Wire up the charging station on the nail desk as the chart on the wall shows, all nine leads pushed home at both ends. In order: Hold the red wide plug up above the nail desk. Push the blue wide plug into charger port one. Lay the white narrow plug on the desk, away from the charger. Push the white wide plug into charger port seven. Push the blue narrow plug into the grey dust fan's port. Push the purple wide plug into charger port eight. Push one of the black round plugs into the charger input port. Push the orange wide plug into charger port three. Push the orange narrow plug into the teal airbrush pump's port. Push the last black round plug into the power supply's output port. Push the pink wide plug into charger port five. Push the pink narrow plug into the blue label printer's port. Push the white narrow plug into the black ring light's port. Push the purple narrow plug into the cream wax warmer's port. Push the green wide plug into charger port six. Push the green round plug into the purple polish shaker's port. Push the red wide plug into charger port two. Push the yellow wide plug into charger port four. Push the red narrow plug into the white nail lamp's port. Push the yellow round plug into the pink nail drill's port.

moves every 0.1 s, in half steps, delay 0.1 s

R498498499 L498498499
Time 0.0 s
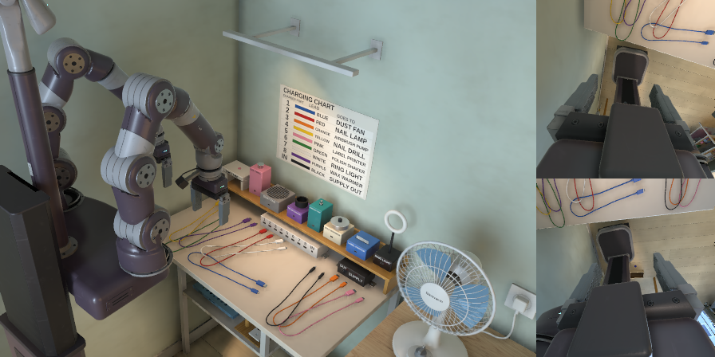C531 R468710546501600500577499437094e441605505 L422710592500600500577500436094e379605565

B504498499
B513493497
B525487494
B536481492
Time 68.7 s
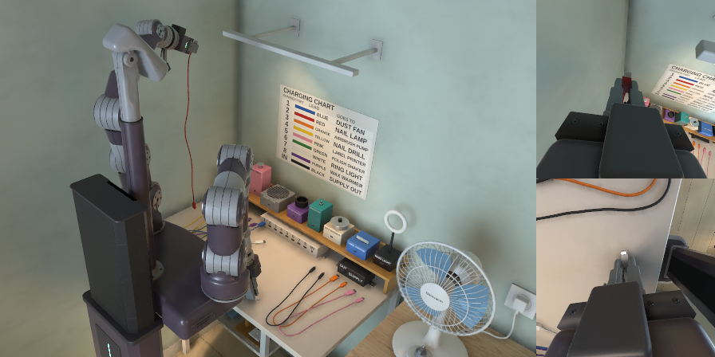C531 R501789550524596488451501413011e485665545 L446623657540542581587510451015e407636554

hold
R501500501
hold
hold
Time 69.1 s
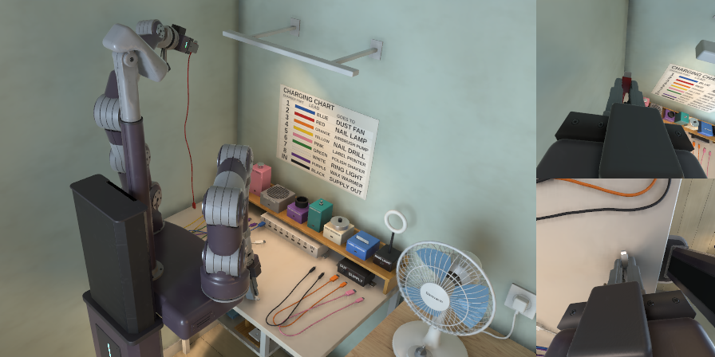C531 R501789550524596488451501413011e485665546 L446623657540542581587510452015e407636554

R501500501500500500510
R500500500500500500507
hold
hold
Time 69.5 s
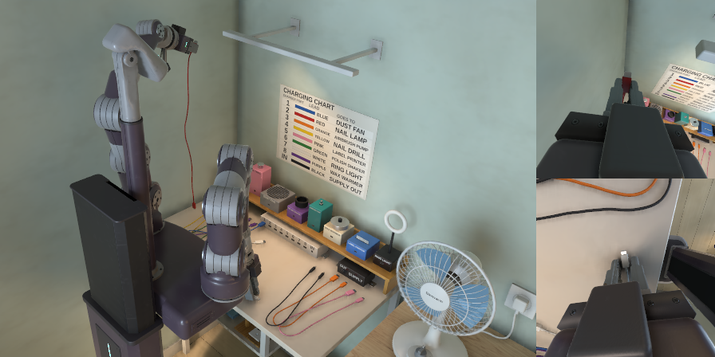C531 R501789550524596487451501413018e485665546 L446623657540542581587510452015e407636554

R500496500
R497480503e498482486
R493460504500498500500
R490448501500492500500
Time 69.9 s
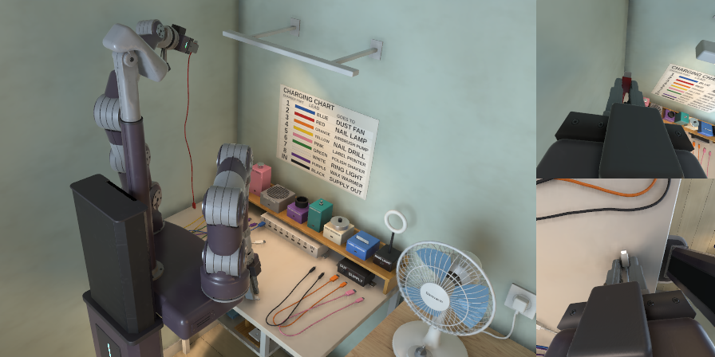C531 R501787550524596488451501413018e485663545 L446623657540542581587510452015e407636554

R491446503500486500500
R501458527499478501500
R511472561499472501508
R519488590499468501500
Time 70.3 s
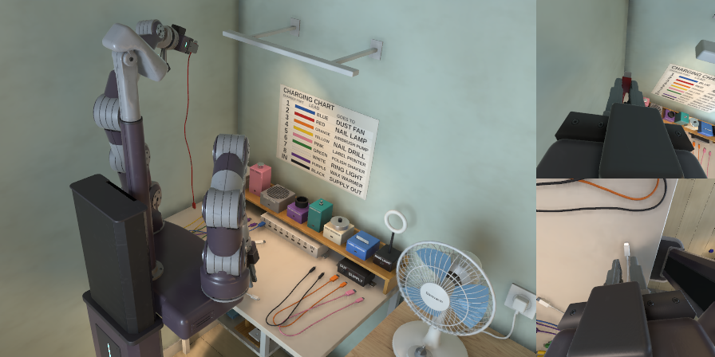C531 R499776553525596491461501408018e483654540 L446622656540541581587510452015e407636554

R523500605500466500500
R524504612500464500500
R524504612501464499500
R524504612501464499500
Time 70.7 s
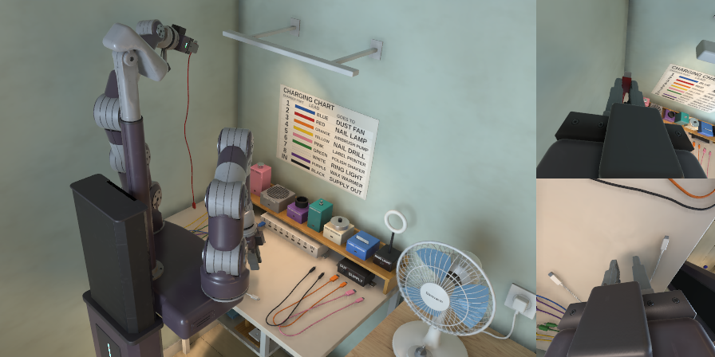C531 R504775574526597496485500401026e486655551 L446623657540542581587510452015e407636554

R523504614501464499500
R517504614503464500500
R510504612503464500500
R493506600501466499500
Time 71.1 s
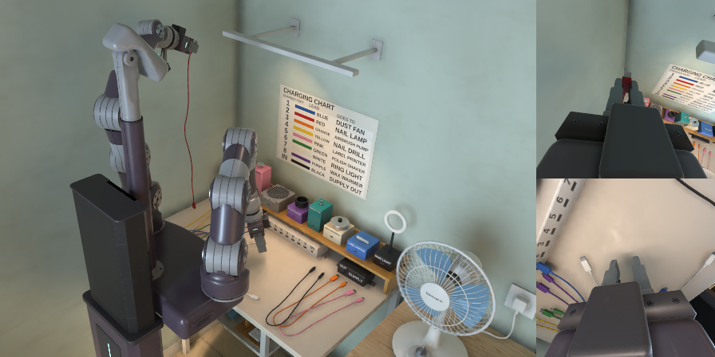C531 R508776599526597502511499401026e488661563 L446623657540542581587510452015e407636554

R481506584501470499500
R479506559503476500500
R484504538503484500500
R491500520503492500500
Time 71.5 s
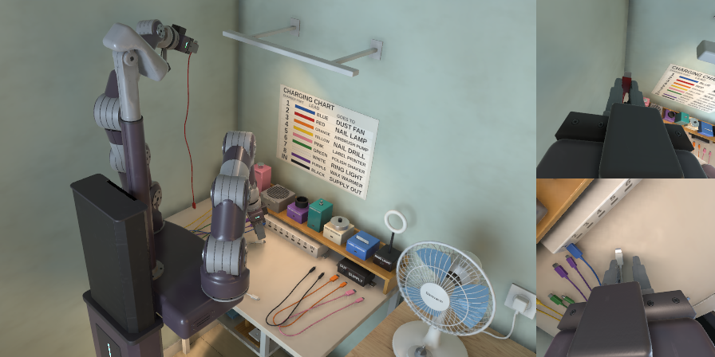C531 R506778617525597507532499405026e487667571 L446623657540542581587510452015e407636554

hold
hold
hold
hold
hold
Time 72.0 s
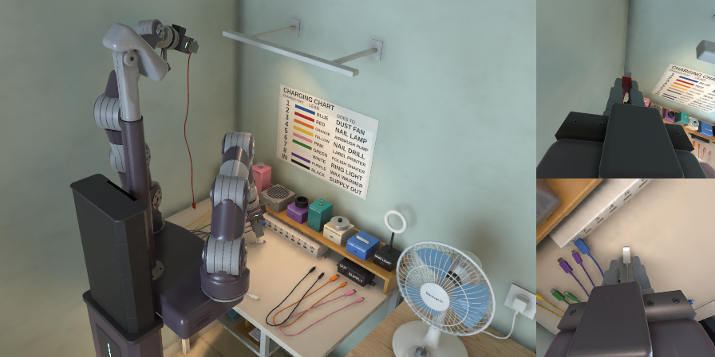C531 R504778619525596509536500407026e486668572 L446623657540542581587510452015e407636554

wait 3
R500498497
hold
R500498497
hold
hold
R500514497500510500500
R497532497500518500500
R497538497500522500500
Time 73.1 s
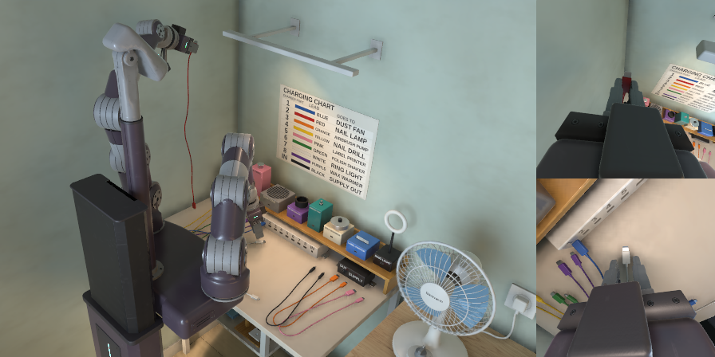C531 R504780619525596508531500405026e486669572 L446623657540542581587510452015e407636554

R499534499500520500500
R503528497500512500500
R504518499
R504510499
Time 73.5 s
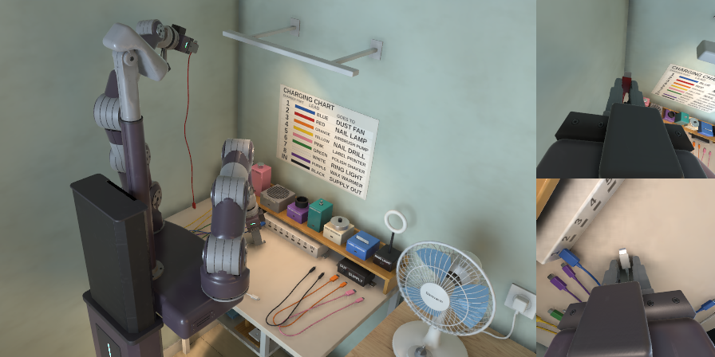C531 R504787619526596504520499402026e486676576 L446623657540542581587510451015e407636554

R503508497
hold
R501504499501500499474
hold
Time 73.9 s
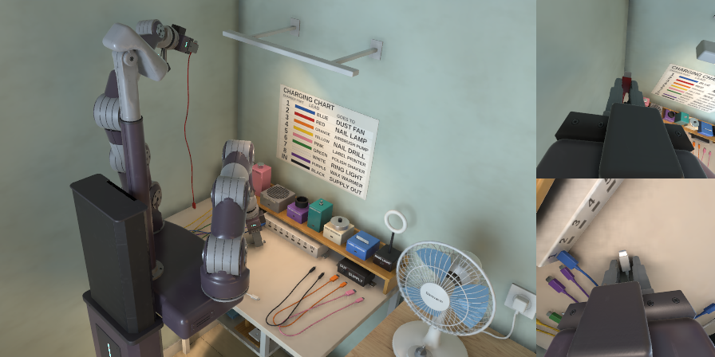C531 R505789619526596505520500402026e486677576 L446623657540542581587510452015e407636554

hold
hold
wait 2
R496482496
R495462491500496500500
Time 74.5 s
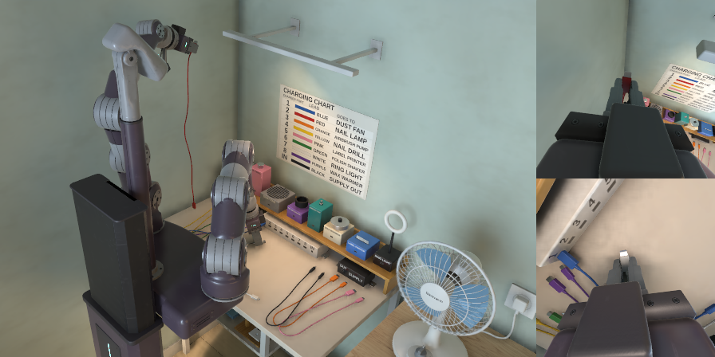C531 R505789619526596505520500402015e486677576 L446623657540542581587510452015e407636554

R506454483500488500500
R521460469499480501500
R535470461499472501500
R546478459500468500500
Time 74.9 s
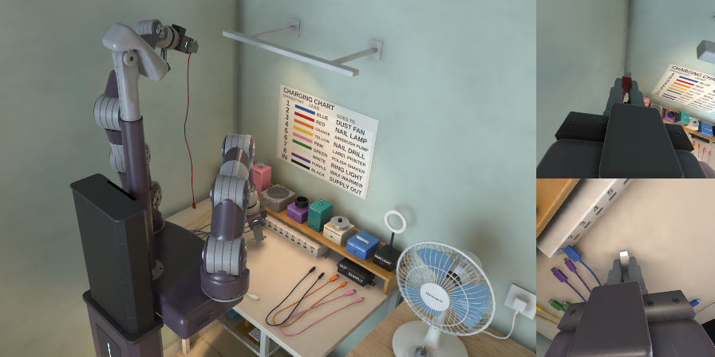C531 R506781616525596508528500404015e487669571 L446623657541542581587510451015e407636554

R551482457500466500500
R552484459499466499500
R557488465499466499500
R561496475500468500500
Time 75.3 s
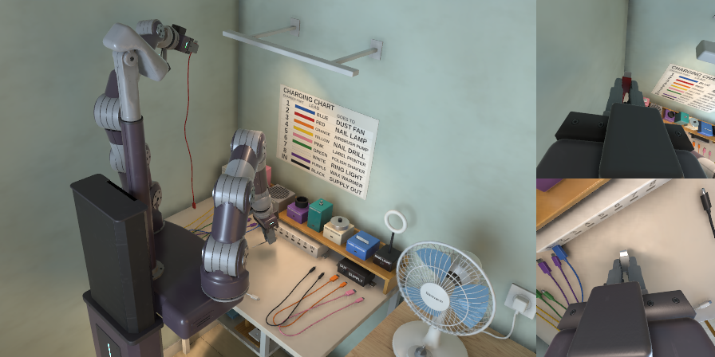C531 R517777607523596514552500415015e494662564 L446623657541542581587510451015e407636554

R562506493500474500500
R559514507500478497500
R548514512500486497500
R532510511501492499500
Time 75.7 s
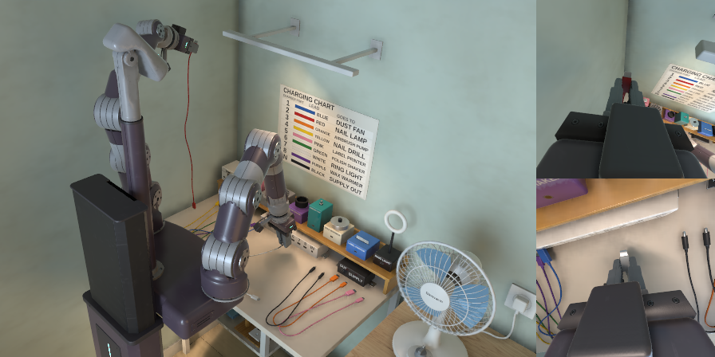C531 R530778605519597518569500427015e504663563 L446623657541542581587510451015e407636554

R515504505
R504500499500498500500
R499498499
hold
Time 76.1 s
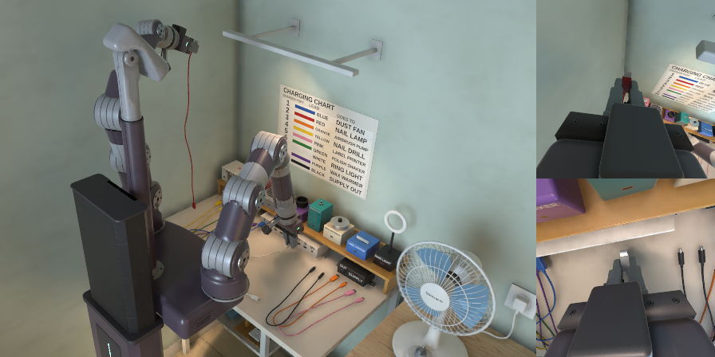C531 R534780606519596519572500430015e508664564 L446623657540542581587510451015e407636554

hold
hold
hold
R503510503
R506522506
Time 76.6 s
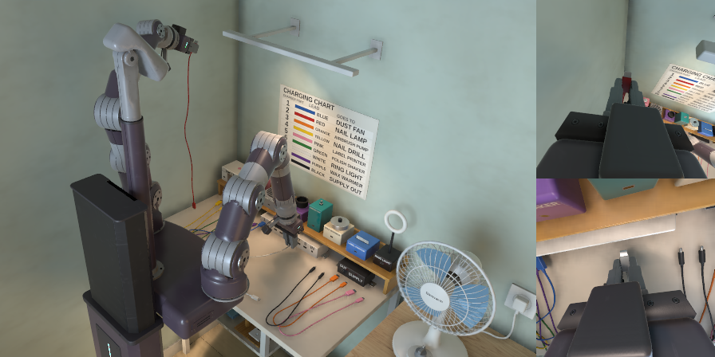C531 R534780606519597518572500430015e508664564 L446623657540542581587510451015e407636554

R507522507
R506512506501500499500
R504504504
R506500506
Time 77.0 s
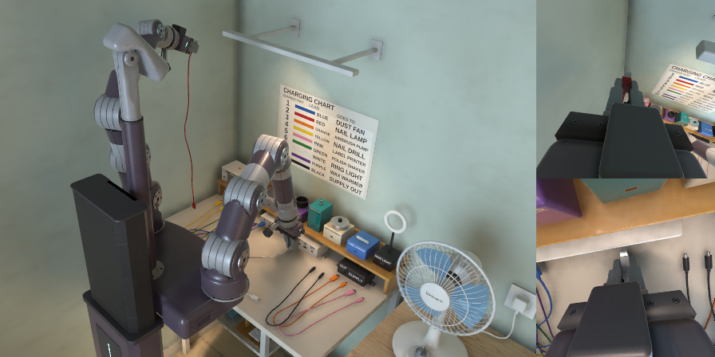C531 R535784608519597518572499430015e509668566 L446623657540542581587510451015e407636554

R507500504
R507498504
R507498507
R508496509
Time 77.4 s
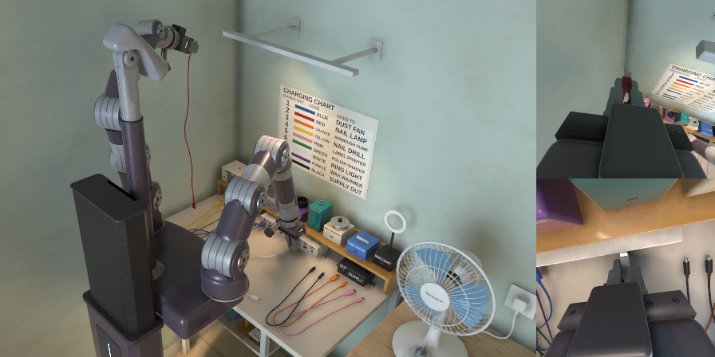C531 R536784609519596518572499430015e510669567 L446623657540542581587510451015e407636554

hold
hold
hold
R510498507
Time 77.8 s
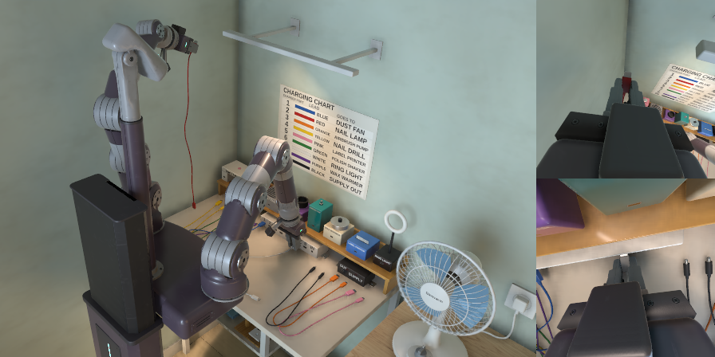C531 R537784610518597518572499430015e510670568 L446623657540542581587510452015e407636554

R514500512
R515500513
R517500515
R517500515
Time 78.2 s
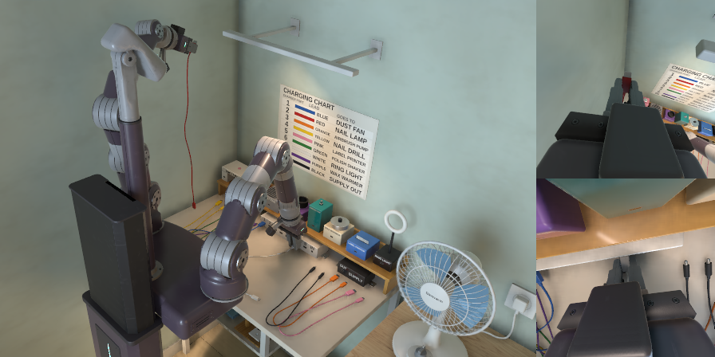C531 R538784610518597518572499430015e511670568 L445622656541541581587510452015e407636554

hold
R507500504
R503500500
hold
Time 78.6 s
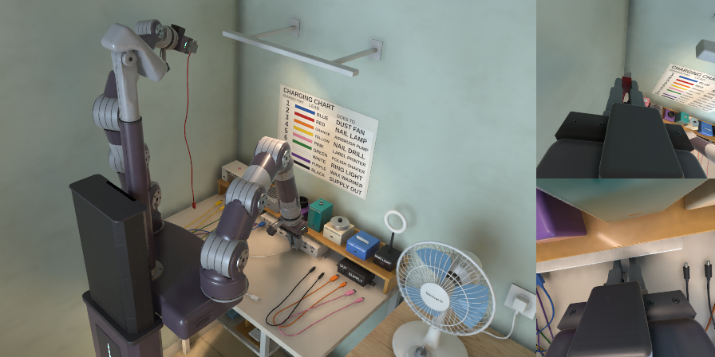C531 R538784611519597518572499430015e511670568 L446623656541542581587510452015e407636554

hold
hold
R503500500500500500510
R503500500500500500504
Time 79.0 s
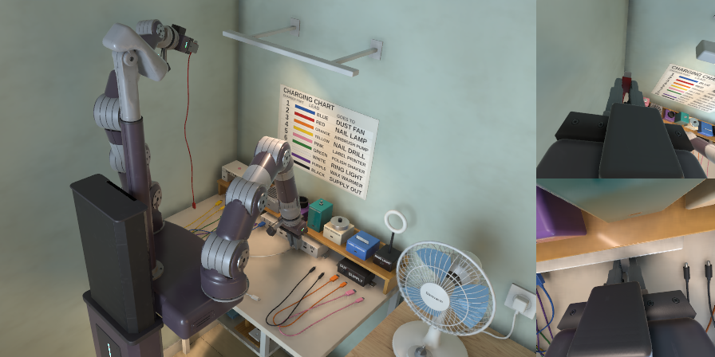C531 R538784611519597518572499430015e511670568 L446623657540542581587510452015e407636554

R501500499
hold
R497494497
R494478494501502499500
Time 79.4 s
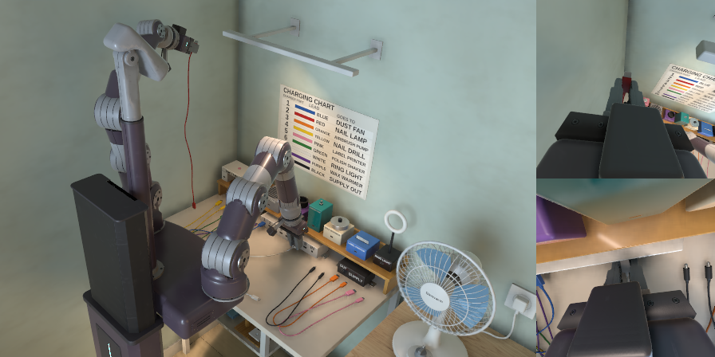C531 R538785611519597518572499430019e511670568 L446623657540542581587510452015e407636554

R492460491500506500500
R489454488500520500500
R483460483500538500500
R463474469500554500500
